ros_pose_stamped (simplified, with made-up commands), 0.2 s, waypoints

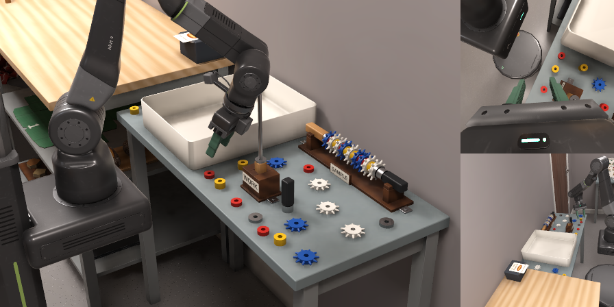R 339 -154 163, -20 38 -90, 88 48 0, 50. Base. Camera -380 -1478 979, 43 76 -49, 86 -51 -4
pose: {position: {x: 0.3393, y: -0.1544, z: 0.1635}, orientation: {x: -0.498, y: -0.839, z: -0.114, w: 0.188}}
gripper: {position: 0.0503}
base: {forward: 0.0000, left: 0.0000, turn_left: 0.000}

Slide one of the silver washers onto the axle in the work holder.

pose: {position: {x: 0.3438, y: -0.1851, z: 0.1357}, orientation: {x: -0.553, y: -0.796, z: -0.141, w: 0.203}}
